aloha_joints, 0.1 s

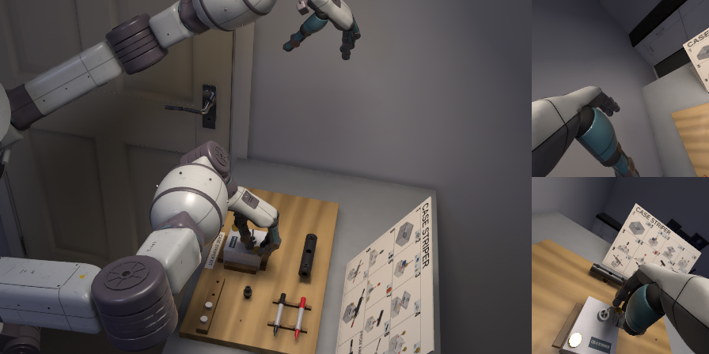R joints 143 31 -103 109 65 -92 105, 773 -56 99, 3 -2 -100, 88 -47 4, 11, tips 21 42 153, 34 72 155, 9 73 154. L joints 150 12 -67 37 53 -105 9, 940 196 477, -16 34 -93, -99 -4 16, 119, tips 21 14 152, 30 -130 154, 6 -130 154. Torso joints 294. Base. Camera 548 -1090 1157, 17 76 -63, 98 -17 6
[2.610, 0.205, -1.173, 0.653, 0.931, -1.834, 0.163, 1.00, 0.021, 0.014, 0.152, 0.030, -0.130, 0.154, 0.006, -0.130, 0.154, 2.502, 0.546, -1.805, 1.900, 1.140, -1.599, 1.838, 0.09, 0.021, 0.042, 0.153, 0.034, 0.072, 0.155, 0.009, 0.073, 0.154, 0.294, 0.000, 0.000, 0.000]

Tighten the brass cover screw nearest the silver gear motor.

[2.609, 0.205, -1.173, 0.654, 0.931, -1.834, 0.163, 1.00, 0.021, 0.013, 0.152, 0.030, -0.130, 0.154, 0.006, -0.130, 0.154, 2.499, 0.658, -1.801, 1.957, 1.100, -1.326, 1.473, 0.13, 0.021, 0.040, 0.153, 0.034, 0.075, 0.155, 0.009, 0.076, 0.154, 0.294, 0.000, 0.000, 0.000]
